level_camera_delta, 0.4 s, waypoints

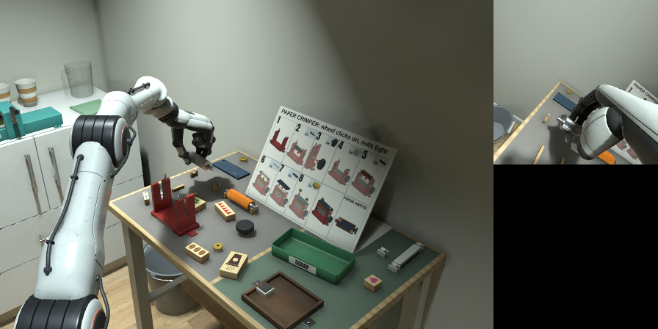R -168 713 1394, 5 100 5, 75 -8 66, 25, tips 22 43 176, 34 90 178, 9 90 178, -14 60 80, -31 59 73. Base. Camera 831, 0 47 88, 100 0 0

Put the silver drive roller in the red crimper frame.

R453462354498499500485t504534488i498484495m499483493r500500500l501500500 B500500500
